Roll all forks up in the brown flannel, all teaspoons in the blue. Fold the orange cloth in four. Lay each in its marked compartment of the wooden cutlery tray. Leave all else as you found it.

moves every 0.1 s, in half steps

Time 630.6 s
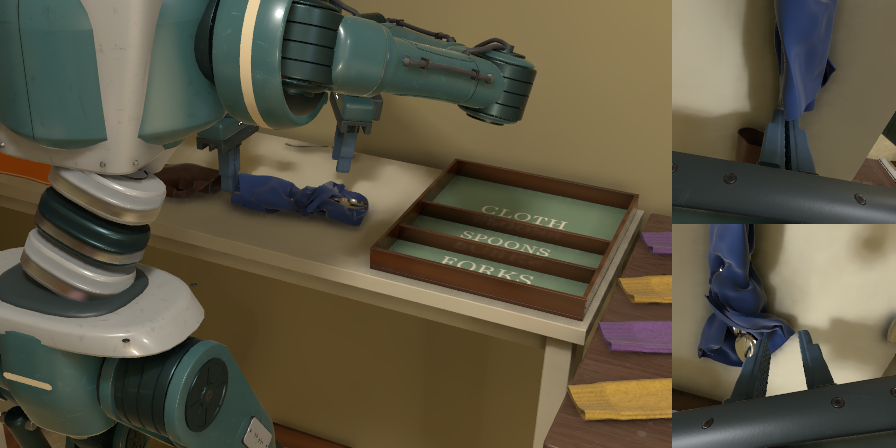C528 R503664618484598508485490598030e551607549 L461674615500600500456500410002e387606624

R500500500
hold
R500500500500500500503
R504500495499502502500
R509502489501504503504
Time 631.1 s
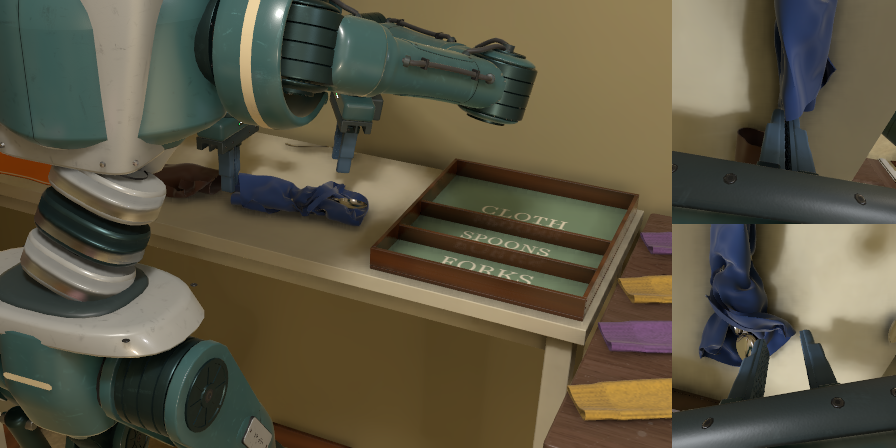C528 R503664618484598508485490598033e551607549 L461674615500600499456499410002e387606624

R514504477500506504500
R518506471500510506500
R523506466500512506500
R524506462501512507504
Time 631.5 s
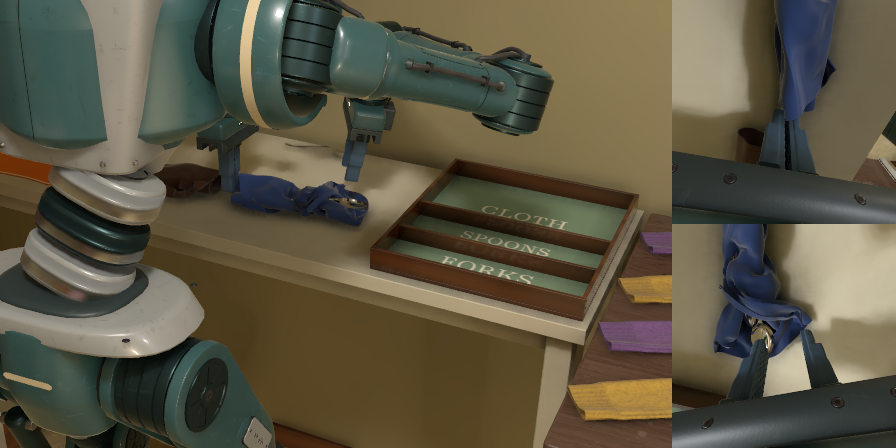C528 R508665612481598509493490599034e555607541 L461674615500600499456499410002e387606624

R523506464501510507500
R522506468500508506500
R516504476500506504500
R511504483499506502500
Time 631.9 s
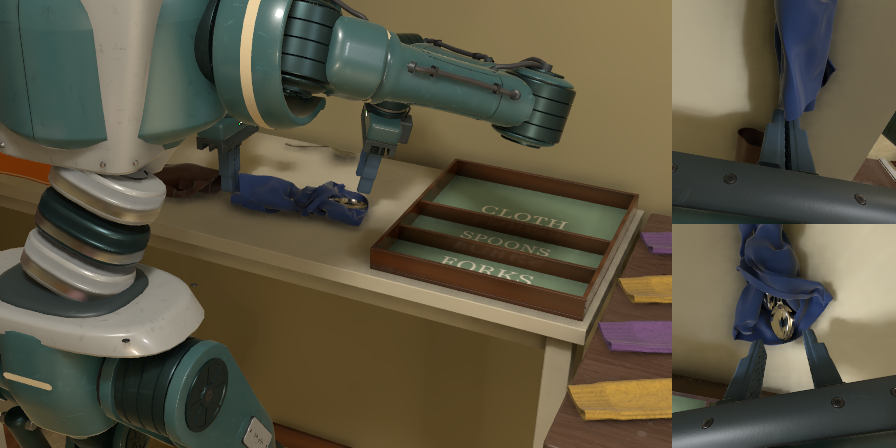C528 R512666605477597511500488599038e559607532 L461674615500600499456499410002e387606624

R506502492499504502500
R501502498499500502503
R500500500
R500500500
